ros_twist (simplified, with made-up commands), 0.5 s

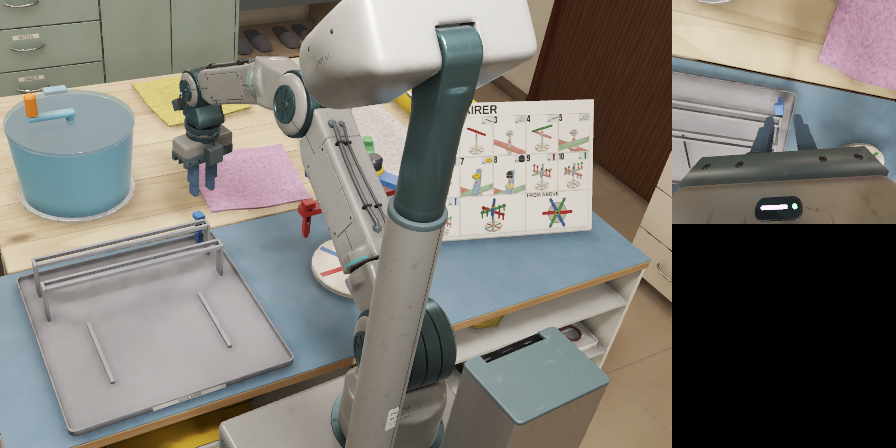R 721 5 969, 0 1 -100, 23 -97 -1, 28. Base. Camera -497 534 1901, 65 -46 -60, -51 -85 10

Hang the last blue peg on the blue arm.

twist: {linear: {x: 0.002, y: 0.015, z: -0.022}, angular: {x: 0.00, y: 0.01, z: -0.03}}
gripper: {position: 0.028}
cmd_vel: {linear: {x: 0.000, y: 0.000}, angular: {z: 0.000}}
